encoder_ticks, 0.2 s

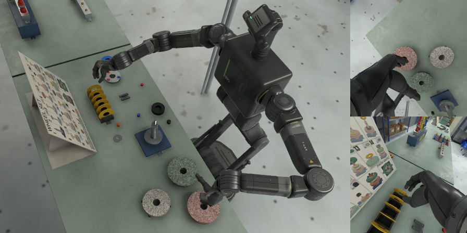R joints 43 44 -35 91 17 -98 107, 554 -418 1004, 35 7 -93, 13 -99 -2, 18, tips 15 30 124, 24 63 125, 6 63 125, -10 40 67, -21 39 60. L joints 87 78 -91 110 96 -78 124, 395 319 1046, 8 -75 -66, 0 -66 75, 96, tips 15 12 123, 21 -106 124, 4 -106 125, -13 -107 122, -28 -104 102. Torso joints 392. Base. Camera 849 648 2294, -35 -45 -82, -88 47 11
2538,2553,1655,3089,2240,935,3264,18,15,30,124,24,63,125,6,63,125,-10,40,67,-21,39,60,3039,2937,1018,3304,3143,1166,3463,96,15,12,123,21,-106,124,4,-106,125,-13,-107,122,-28,-104,102,392,0,0,2048

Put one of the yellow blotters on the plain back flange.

2559,2524,1640,3008,2197,929,3295,18,15,30,124,23,62,125,6,63,125,-10,40,67,-21,39,60,3039,2937,1017,3304,3143,1167,3463,96,15,12,123,21,-106,124,4,-106,125,-13,-107,122,-28,-104,102,392,0,0,2048
